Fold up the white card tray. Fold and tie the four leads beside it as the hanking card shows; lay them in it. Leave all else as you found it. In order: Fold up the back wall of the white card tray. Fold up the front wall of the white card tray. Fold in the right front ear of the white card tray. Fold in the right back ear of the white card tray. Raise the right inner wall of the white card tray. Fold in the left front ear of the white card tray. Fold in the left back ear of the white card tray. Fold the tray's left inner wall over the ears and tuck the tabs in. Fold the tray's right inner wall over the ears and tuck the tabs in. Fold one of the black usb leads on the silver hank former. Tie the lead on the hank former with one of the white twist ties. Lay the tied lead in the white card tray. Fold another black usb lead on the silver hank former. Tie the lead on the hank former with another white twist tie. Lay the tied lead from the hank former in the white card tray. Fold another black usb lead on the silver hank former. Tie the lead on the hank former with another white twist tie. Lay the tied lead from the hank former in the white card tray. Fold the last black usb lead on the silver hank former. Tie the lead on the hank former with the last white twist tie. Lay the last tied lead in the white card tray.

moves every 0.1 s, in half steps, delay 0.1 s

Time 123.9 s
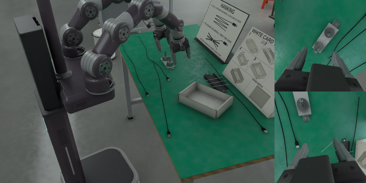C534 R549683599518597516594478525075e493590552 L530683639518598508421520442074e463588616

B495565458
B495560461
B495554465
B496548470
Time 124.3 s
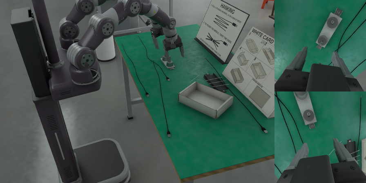C534 R542683605520597514597478513075e481590565 L527683648519598506414520452074e459588631

B497540474
B497532479
B497523485
B498514492
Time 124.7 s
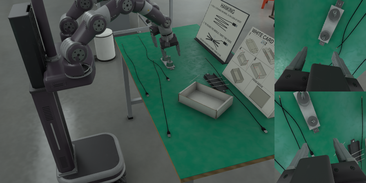C534 R538683610521597512597478507075e475590572 L527683653520598504411520458074e458588640

hold
hold
hold
hold
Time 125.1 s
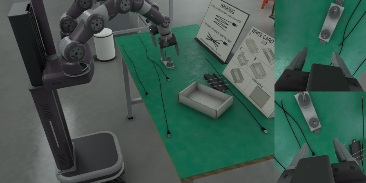C534 R538683610521597512597478506075e475590573 L527683653520598504411520459074e457588641

hold
hold
hold
hold
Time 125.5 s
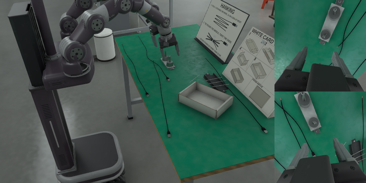C534 R538683610521597512597478506075e475590573 L527683654520598504411520459074e457588641

R468500452497496505496 L454500542500504504497
R436500406494492508492 L411500585501506507500
R418498384493490510500 L387500606500508509497
R419498382492490512496 L385500605500508509494
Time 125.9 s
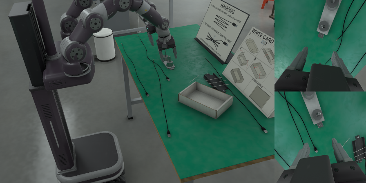C534 R530684598517598510598482510067e471582566 L515683665517598504409517462068e451582649

R422502381491490513500 L388502604500508509500
R423504382491490513496 L390502605501508512496
R422502381491490513500 L390502605501508512500
R419500382491490513496 L389500607501508512497
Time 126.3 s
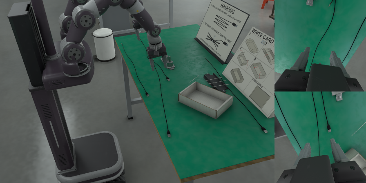C534 R514684574509599506598490518059e466573554 L493684686511599502406511467061e441578661

R421500383491490513500 L387502606501508512500
R426502390492492512500 L387502606502506510497
R452502428494496508500 L387502606502506510500
R479500471 L395500599502508510500
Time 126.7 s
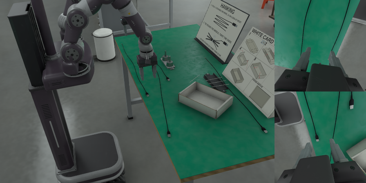C534 R500685551501600502597499524055e461569544 L470684708505600501404505472055e431579673

L433502565
L473500527
L494498504501500503500
L499496497
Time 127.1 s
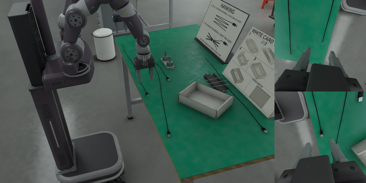C534 R499685550500600500597500524055e461569544 L458685719502600501403502475055e427580677

hold
R499504497500498500478 L498504499502500501471
R503540499 L493540496500500500500
R505578503500496500472 L489578495499502502460
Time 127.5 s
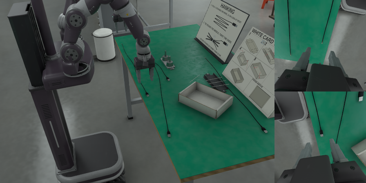C534 R499686550500600500597500525038e463571545 L458686719501600501403501475038e428581678

R505586503 L491588495499502502500
R504572502 L493576496
R500554500 L494560499
R496542498 L495546497
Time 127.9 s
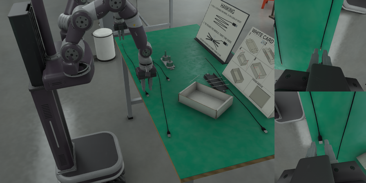C534 R500704550499600500596501526025e473582546 L457705718500600500403500476014e431592683

R499524497 L496524498
R499508497 L499506497
hold
hold
